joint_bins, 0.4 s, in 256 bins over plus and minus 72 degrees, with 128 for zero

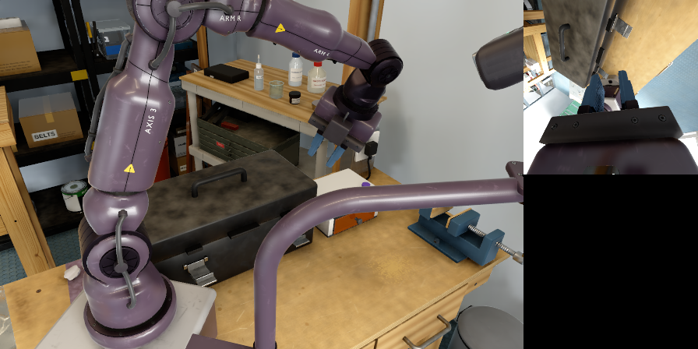R joints 50 15 -2 99 23 78 -48, 275 -241 338, 19 36 -91, -16 -91 -39, 26. Camera -333 -285 661, 82 21 -53, 25 -97 0

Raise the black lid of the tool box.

132 134 123 148 153 123 113 70
